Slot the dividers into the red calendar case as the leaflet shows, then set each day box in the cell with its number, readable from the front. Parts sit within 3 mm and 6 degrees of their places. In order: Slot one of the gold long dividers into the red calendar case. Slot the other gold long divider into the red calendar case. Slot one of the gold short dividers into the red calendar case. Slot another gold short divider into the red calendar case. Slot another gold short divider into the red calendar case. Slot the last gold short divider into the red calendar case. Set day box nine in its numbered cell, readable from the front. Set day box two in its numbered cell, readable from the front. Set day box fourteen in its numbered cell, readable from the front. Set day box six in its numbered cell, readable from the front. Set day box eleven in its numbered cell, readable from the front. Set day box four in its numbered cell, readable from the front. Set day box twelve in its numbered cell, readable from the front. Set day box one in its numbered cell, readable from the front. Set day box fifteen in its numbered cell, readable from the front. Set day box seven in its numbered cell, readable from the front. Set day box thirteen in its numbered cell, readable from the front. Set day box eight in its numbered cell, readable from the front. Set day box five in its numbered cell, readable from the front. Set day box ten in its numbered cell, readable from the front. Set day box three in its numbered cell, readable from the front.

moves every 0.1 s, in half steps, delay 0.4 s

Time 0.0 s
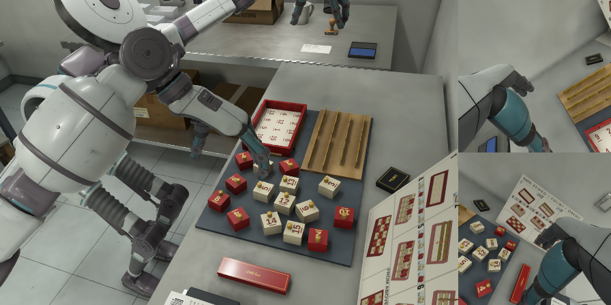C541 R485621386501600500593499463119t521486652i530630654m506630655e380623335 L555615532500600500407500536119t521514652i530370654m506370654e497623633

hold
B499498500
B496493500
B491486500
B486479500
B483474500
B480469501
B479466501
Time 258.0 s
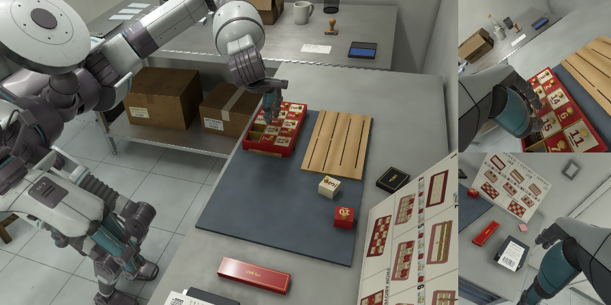C541 R433622337500600500593500463119t521486652i530630654m506630655e318629312 L517670484501600500453501412014t521460653i534425655m509425655e481596567

L542500385496570498500e514510462
L543500388496570498500e514514467
L543500388496570498500e515518465
L543498388496570500500e516522463
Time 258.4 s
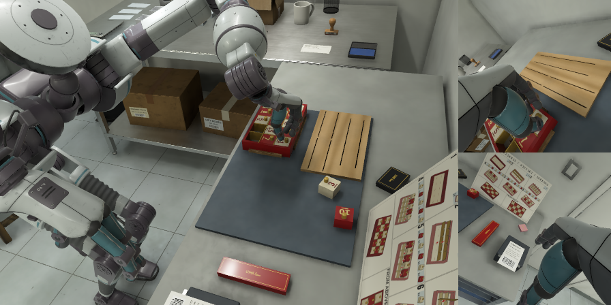C541 R433622337500600500593500463119t521486652i530630654m506630655e318629312 L525670464501600501420501440014t521460653i534425655m509425655e483595558

L543500388496570500500e517528459
L544500386496570500500e519534451
L546502387496570498500e518538449
L545502388496570498500e518542440
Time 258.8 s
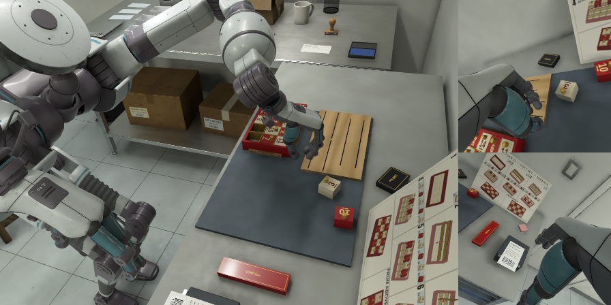C541 R433622337500600500593500463119t521486652i530630654m506630655e318629312 L535669437500600501400500492014t521460653i534425655m509425655e487598546

L541506397496562500500e516546439
L535512413494552499500e514546444
L526516437494538499500
L515510465496522498500
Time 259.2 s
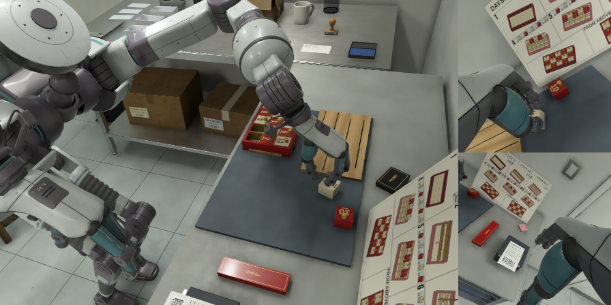C541 R433622337500600500593500463119t521486652i530630654m506630655e318629312 L543669416499600502407498536014t521460653i534425655m509425655e490603537

L505502485498510499500
L502498496498504499500
hold
hold
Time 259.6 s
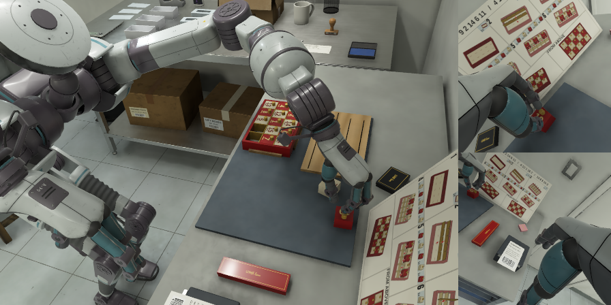C541 R433622337500600500593500463119t521486652i530630654m506630655e318629312 L550672398499600502427498568014t521460653i534425655m509425655e493611524

hold
L503508499
L503516499
L503524499
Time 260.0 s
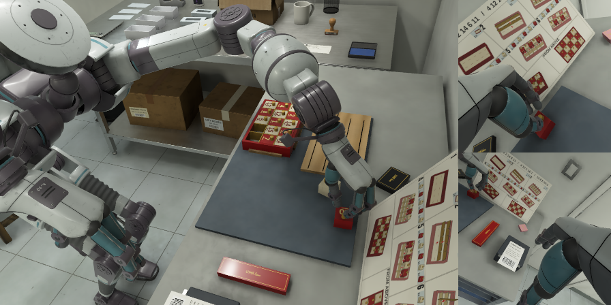C541 R433622337500600500593500463119t521486652i530630654m506630655e318629312 L550672396499600501430499572014t521460653i534425655m509425655e493613522

L501526498
L500522500
L500514500
L500506500
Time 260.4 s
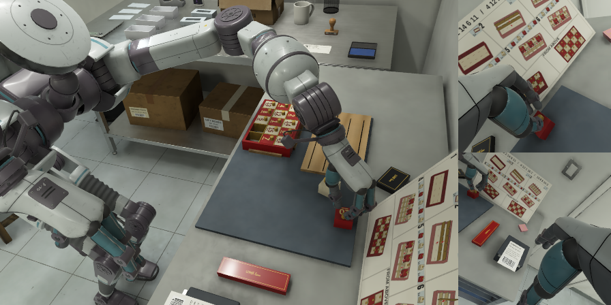C541 R433622337500600500593500463119t521486652i530630654m506630655e318629312 L551673395499600501430499572014t521460653i534425655m509425655e493614522

hold
Lt500496500i500503500m500504500
Lt500495500i500505500m500505500
Lt500494500m500505500
